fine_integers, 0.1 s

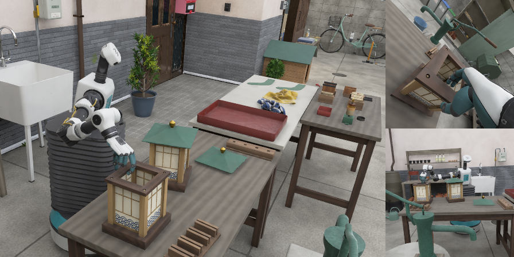R 444 -720 995, -1 -17 -99, 95 -31 4, 49, tips 15 15 124, 24 79 125, 7 79 126, -10 40 65, -21 39 58. Base. Camera 836 -1943 1758, -9 91 -40, 99 14 8
44374,-71964,99510,24324,17672,-1634,4868,1511,1504,12421,2383,7859,12530,658,7883,12571,-958,3997,6538,-2106,3871,5807,0,0,0

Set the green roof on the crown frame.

44360,-71961,99509,24322,17668,-1631,5096,1511,1304,12421,2383,8059,12530,658,8083,12471,-963,4024,6556,-2116,3871,5875,2,-4,-1
